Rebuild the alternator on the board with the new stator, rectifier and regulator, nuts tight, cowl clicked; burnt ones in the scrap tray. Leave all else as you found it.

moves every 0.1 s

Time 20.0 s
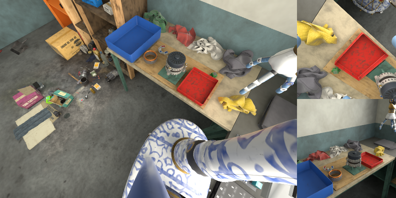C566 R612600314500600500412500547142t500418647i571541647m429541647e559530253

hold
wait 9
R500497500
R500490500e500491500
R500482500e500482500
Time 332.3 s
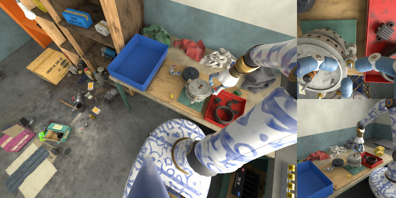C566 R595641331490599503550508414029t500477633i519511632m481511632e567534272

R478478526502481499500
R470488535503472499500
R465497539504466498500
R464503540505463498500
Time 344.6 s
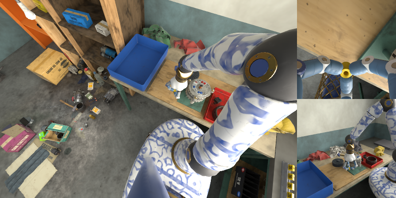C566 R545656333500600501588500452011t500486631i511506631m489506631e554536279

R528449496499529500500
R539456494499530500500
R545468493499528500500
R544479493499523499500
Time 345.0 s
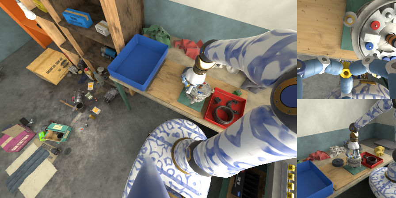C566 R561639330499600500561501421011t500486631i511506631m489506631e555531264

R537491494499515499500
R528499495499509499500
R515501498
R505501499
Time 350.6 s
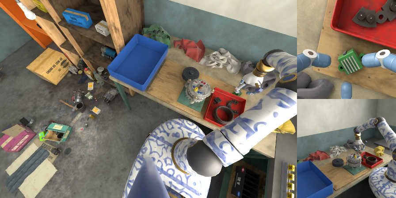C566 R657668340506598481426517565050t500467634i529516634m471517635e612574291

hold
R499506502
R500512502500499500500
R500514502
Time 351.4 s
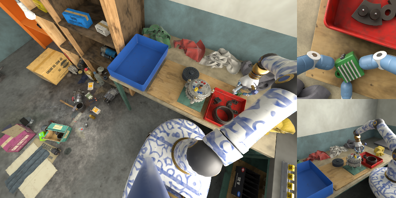C566 R657675341506598481426517564038t500474633i524514633m477514633e613578293

R500500500t500500501i499500499m501500499
Rt500507496i494496495m506497495
Rt500512494i489493492m511494492
Rt500514493i486491491m514492491
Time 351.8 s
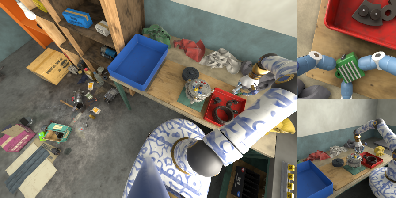C566 R657675341506598481426518564036t500475633i523514633m477514633e613578293

hold
R499496500500500500500m514491491
R499492500
R500486500i486492492
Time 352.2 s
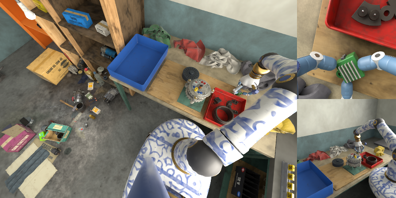C566 R657673341507598481426518564035t500475634i523513632m478514633e612577292

R500485500
R500489500
hold
hold
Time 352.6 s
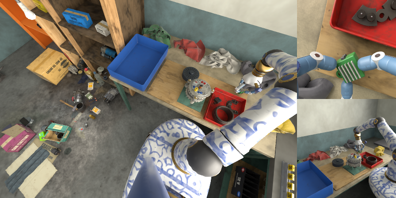C566 R657669341507598481426518564035t500475634i523513632m477514633e611575292

hold
R498484500500504500500
R495468499502510499500t500513492i487493493
R487458497504523498500e490473486
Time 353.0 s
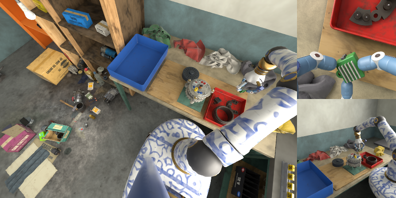C566 R656663341506598481430517569035t500476634i523513632m477514633e610571290

R478456495505536498500
R468461495506544499500
R460469494506546500500
R454478492505547501500
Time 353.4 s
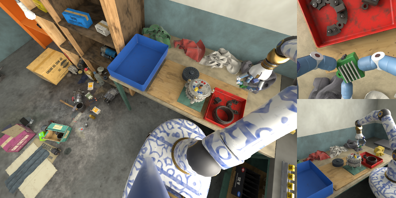C566 R644647339499599489481511598035t500476634i523513632m477514633e601556283

R451484491504548502500
R450488492503549503500
R450489492502549505500
R449490491500548506500
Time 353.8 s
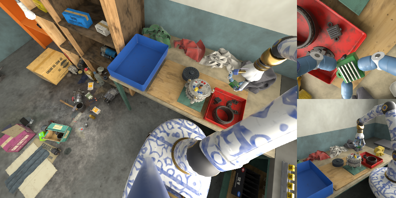C566 R623641335491600498548507587035t500476634i523513632m477514633e588543276

R449490491499548506500
R449490491499547507500
R449490491499545508500
R451492492498540508500
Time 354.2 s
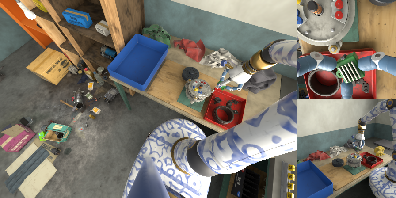C566 R601637332483598506592514538035t500476634i523513632m477514633e574535268

R455494493497533507500
R464499494498521505500
R473503495499510503500i487494494m513490491
R485503497
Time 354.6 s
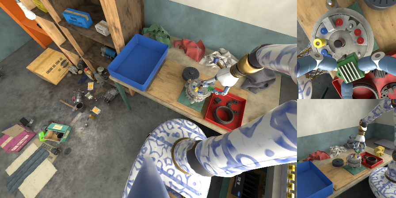C566 R586636329479597510598521505035t500476634i523513632m477514633e566532263

R495501499500501501500t500511493i489495496m511491493
Rt500510493i492496497m510492494
hold
R500500501499499501500i492495497
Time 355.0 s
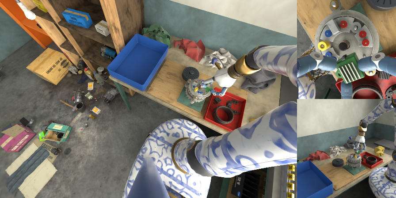C566 R584637329478597510598521504036t500476633i522514632m477514633e565532262

R500501502497499502500
R501504502496498503500
R501507502
R500510501499499501500
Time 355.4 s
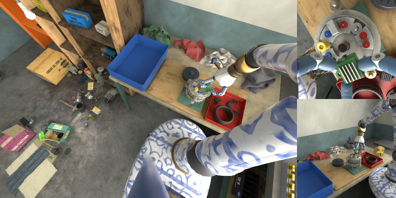C566 R584638329475597506597525505036t500476633i522514633m477514633e568533266

R499511500
R500511500
R500510499
R500509499
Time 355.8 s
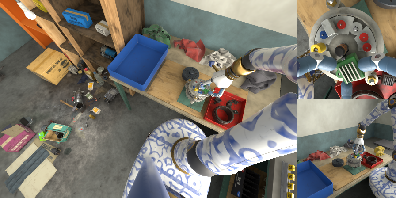C566 R584643329475597505597525505036t500476633i522514633m477514633e570534268

R500506500
Rt500511493m511493493
Ri490494496m512492493
Rt500513492i489494495m514492492
Rt500510494i491495496m511493494
Rt500504498i497498499m504498498
R500500500t500499500i500500501m499500500
Rt500498500i501501500m499501500
R500500500t500498500i502501500m498501500
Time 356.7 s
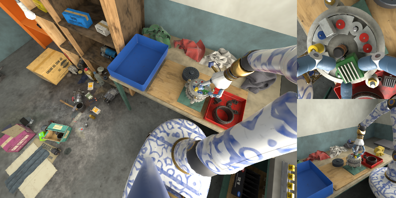C566 R584644329475597505597525505039t500474633i523514632m475514633e570534269

Rt500497500i502502500m498501500
R500498500i502502500m498501500
R500489501i502502500
R500480505t500498500i501500500m501500500
R498481520499500498500m501500500
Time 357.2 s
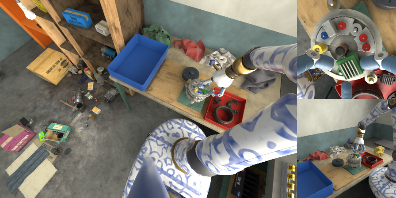C566 R584640330475597505597525505043t500471633i526516632m474515633e569534267

R497489536499500496500
R495501549499500494500
R495510555499501493500t500500499
R494517557498501492500
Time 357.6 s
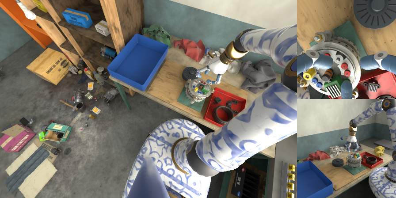C566 R582639349483598503598517504043t500470633i526515632m475515633e572538279

R494521556499500492500
R494526551499500492500
R495530545499500492500e499530541
R496533534500500493500
